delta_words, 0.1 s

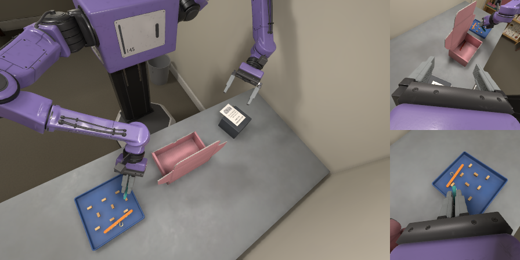R -134 685 118, -15 72 -68, -99 -8 13, 9. L 260 523 460, -38 56 -74, -89 0 46, 94. Base. Camera 777, 14 87 48, 99 -16 0

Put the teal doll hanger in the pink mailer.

R right 64 up 12 away 48 tipnear 1 cw 18 tipleft 2 close 8 L right 0 B500500500
